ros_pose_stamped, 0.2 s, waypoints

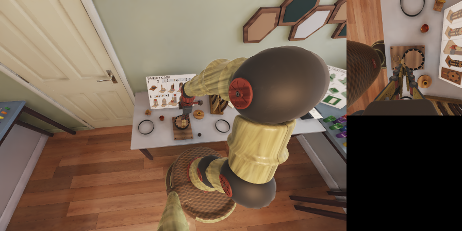R 394 -6 228, 0 0 -100, 99 -16 -1, 6. Base. Camera 31 176 942, 48 -13 -87, -26 -97 0
pose: {position: {x: 0.3943, y: -0.0058, z: 0.2284}, orientation: {x: -0.761, y: -0.649, z: 0.001, w: 0.003}}
gripper: {position: 0.0057}
base: {forward: 0.0000, left: 0.0000, turn_left: 0.000}

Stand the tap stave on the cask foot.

pose: {position: {x: 0.3860, y: -0.0086, z: 0.2010}, orientation: {x: -0.761, y: -0.648, z: 0.008, w: 0.007}}
gripper: {position: 0.0000}
base: {forward: 0.0000, left: -0.0001, turn_left: 0.000}
